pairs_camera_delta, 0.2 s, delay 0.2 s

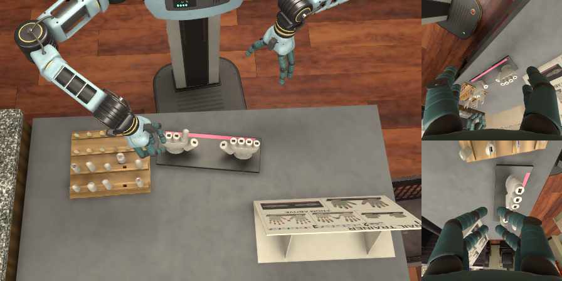R -155 15 1319, 42 39 82, 7 -92 40, 14, tips 18 -15 130, 19 16 130, -19 14 130, -19 -14 130. L 170 -223 1337, -19 52 84, 71 66 -25, 112, tips 19 66 131, 19 -66 131, -19 -66 131, -19 66 131. Base. Camera 1445, 0 -36 -93

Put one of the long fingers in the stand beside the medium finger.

R: position x=-115 y=+68 z=+20 rotation rx=-4.4 ry=+1.9 rz=-6.6 grip=-2 thumb thumb_x=+0 thumb_y=-1 thumb_z=+1 index index_x=+0 index_y=-1 index_z=+1 middle middle_x=+0 middle_y=+2 middle_z=+1 ring ring_x=+0 ring_y=-1 ring_z=+1 | L: position x=+0 y=+0 z=+0 | base forward=+0 left=+0 turn_left=+0.0
